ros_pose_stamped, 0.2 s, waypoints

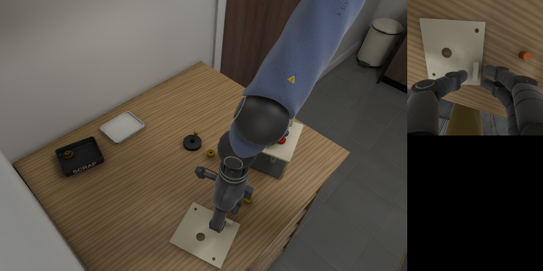R 559 97 49, 0 0 -100, 21 -98 0, 27, tips 0 -25 177, 15 24 178, -15 24 178. Base. Camera 386 428 754, 41 -53 -74, -77 -63 3
pose: {position: {x: 0.5591, y: 0.0968, z: 0.0489}, orientation: {x: -0.995, y: -0.104, z: -0.002, w: 0.000}}
gripper: {position: 0.0272}
thumb: {thumb_x: 0.0000, thumb_y: -0.0255, thumb_z: 0.1767}
index: {index_x: 0.0152, index_y: 0.0242, index_z: 0.1781}
middle: {middle_x: -0.0152, middle_y: 0.0242, middle_z: 0.1783}
base: {forward: 0.0000, left: 0.0000, turn_left: 0.000}

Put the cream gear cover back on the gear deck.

pose: {position: {x: 0.5589, y: 0.0969, z: 0.0441}, orientation: {x: -0.995, y: -0.103, z: -0.002, w: 0.000}}
gripper: {position: 0.0274}
thumb: {thumb_x: 0.0000, thumb_y: -0.0250, thumb_z: 0.1767}
index: {index_x: 0.0152, index_y: 0.0243, index_z: 0.1780}
middle: {middle_x: -0.0152, middle_y: 0.0233, middle_z: 0.1783}
